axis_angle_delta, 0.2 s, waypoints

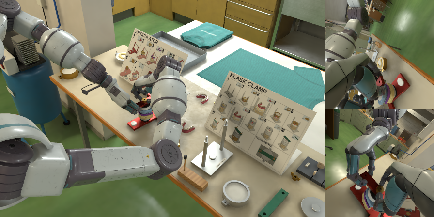R 730 81 124, -1 2 -100, -28 96 2, 14, tips 24 33 134, 27 80 136, 8 56 88. L 656 83 122, 58 -4 -81, 7 100 0, 26, tips 21 -34 153, 29 -81 155, 6 -81 155. Base. Camera -7 -818 1051, 53 55 -64, 72 -69 0

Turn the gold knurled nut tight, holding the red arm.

right position: 0.0 0.0 0.0; rotation: -0.17 -0.94 -0.31 0.1; gripper: 1.2; thumb: -1.1 0.1 0.0; index: 1.1 -0.3 0.0; middle: 0.0 0.0 0.0
left position: 0.0 0.0 0.0; rotation: 0.47 0.51 0.72 0.1; gripper: 1.2; thumb: 0.2 -1.7 -0.5; index: 0.0 1.2 -0.3; middle: 0.0 0.6 -0.2
base: 0.0 0.0 0.0
